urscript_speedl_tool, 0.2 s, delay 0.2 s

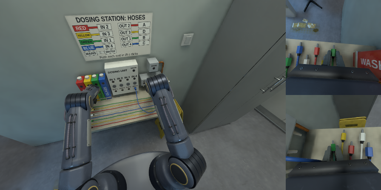R 153 684 647, 40 78 48, 43 30 -85, 14. L -477 691 490, -48 87 -13, -25 0 97, 16. Base. Camera 706, 0 73 68, 100 0 0

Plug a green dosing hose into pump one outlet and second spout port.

speedl(in_tool([0.076, 0.029, -0.163, -0.09, -0.05, -0.15]), a=5) # right
rq_move(255) # right
speedl(in_tool([0.073, -0.039, -0.152, -0.13, 0.04, 0.21]), a=5) # left
rq_move(255) # left
set_base([0.000, 0.000, 0.00])
